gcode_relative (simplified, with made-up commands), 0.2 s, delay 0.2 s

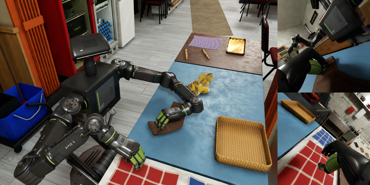R 430 -300 935, 17 3 -99, 97 16 17, 34, tips 15 22 124, 21 71 125, 4 71 125, -12 72 121, -27 74 109. L 393 42 826, -45 -41 -79, 58 54 -61, 0, tips 14 -41 125, 21 -54 126, 5 -54 126, -13 -49 122, -29 -51 110. Base. Camera 725 -786 1661, -39 72 -58, 89 46 -3

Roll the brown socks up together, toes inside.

T1 G91 G1 X0.0 Y0.0 Z0.0 A0.0 B0.0 C0.0 S34.1
T2 G91 G1 X0.0 Y0.0 Z0.0 A0.0 B0.0 C0.0 S49.1
T2 M100 (thumb) 0.3 7.6 -0.4
T2 M100 (index) -0.1 -4.7 -0.7
T2 M100 (middle) -0.4 -6.0 0.0
T2 M100 (ring) 0.6 -1.0 -0.9
T2 M100 (little) 0.6 -1.6 -0.8
